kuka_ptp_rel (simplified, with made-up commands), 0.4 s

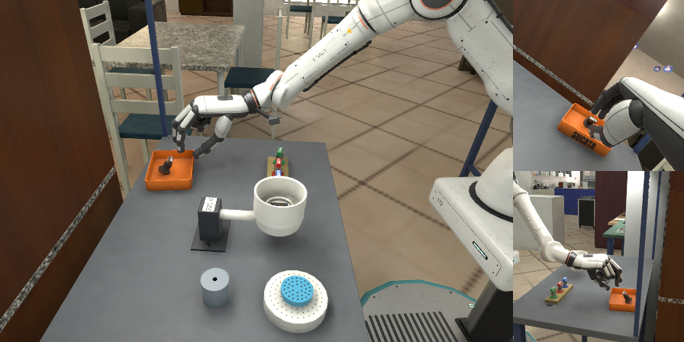R joints 32 42 93 103 47 -146, 801 -259 86, 53 9 -84, 84 6 54, 25, tips 21 43 176, 33 89 178, 9 89 178, -14 57 91, -30 56 81. Torso joints 493. Base. Camera 700 584 563, -8 -83 -55, -100 8 3

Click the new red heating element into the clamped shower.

PTP_REL {A1 1.34, A2 -12.30, A3 9.85, A4 -23.04, A5 -9.41, A6 28.53}
GRIP(24.4)
SET_ring({ring_x 0.1, ring_y -0.1, ring_z 2.6})
SET_little({little_x -0.1, little_y -0.6, little_z 2.8})
